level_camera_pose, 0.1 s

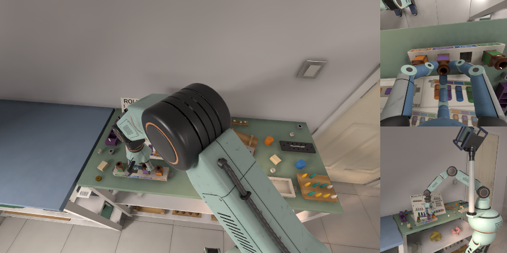R -197 679 320, 1 100 -4, -76 3 65, 23, tips 0 -20 146, 17 9 146, -16 8 146. Base. Camera 1562, 0 78 62, 100 0 0
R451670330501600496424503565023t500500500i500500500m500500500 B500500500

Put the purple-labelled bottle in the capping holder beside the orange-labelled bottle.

R451672330501600496424503565008t500507497i493495497m505496497
